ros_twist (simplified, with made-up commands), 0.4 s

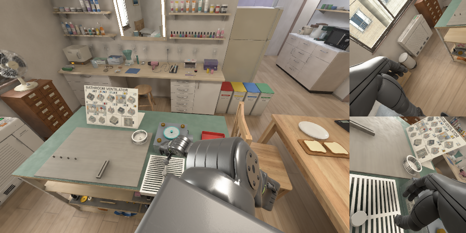R 311 -393 126, 0 0 -100, 94 -34 0, 36, tips 13 15 104, 20 64 105, 5 64 105, -8 34 56, -18 33 51. L 383 415 421, 0 0 -100, -100 0 0, 81, tips 13 10 103, 18 -89 104, 3 -90 105, -11 -90 102, -24 -88 86. Base. Head -62 42. Camera 89 -73 754, 34 -66 -67, -89 -46 0

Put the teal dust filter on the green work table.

right_twist: {linear: {x: 0.070, y: -0.203, z: 0.055}, angular: {x: 0.00, y: 0.00, z: 0.00}}
right_gripper: {position: 0.036}
right_thumb: {thumb_x: 0.000, thumb_y: 0.000, thumb_z: 0.000}
right_index: {index_x: 0.000, index_y: 0.000, index_z: 0.000}
right_middle: {middle_x: 0.000, middle_y: 0.000, middle_z: 0.000}
right_ring: {ring_x: 0.000, ring_y: 0.000, ring_z: 0.000}
right_little: {little_x: 0.000, little_y: 0.000, little_z: 0.000}
left_twist: {linear: {x: 0.000, y: -0.001, z: 0.000}, angular: {x: 0.00, y: 0.00, z: 0.00}}
left_gripper: {position: 0.081}
left_thumb: {thumb_x: 0.000, thumb_y: 0.000, thumb_z: 0.000}
left_index: {index_x: 0.000, index_y: 0.000, index_z: 0.000}
left_middle: {middle_x: 0.000, middle_y: 0.000, middle_z: 0.000}
left_ring: {ring_x: 0.000, ring_y: 0.000, ring_z: 0.000}
left_little: {little_x: 0.000, little_y: 0.000, little_z: 0.000}
cmd_vel: {linear: {x: 0.000, y: 0.000}, angular: {z: 0.000}}
head: {pan: 0.00, tilt: 0.00}
